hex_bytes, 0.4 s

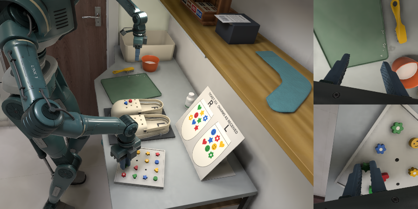R -38 837 681, 0 100 0, 71 0 70, 16. L -35 688 1319, 0 100 1, 3 -1 100, 60. Base. Camera 868, 6 61 79, 99 -10 0

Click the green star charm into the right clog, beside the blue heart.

8B38B04908018177E6FFF80080080080080080074A800800800
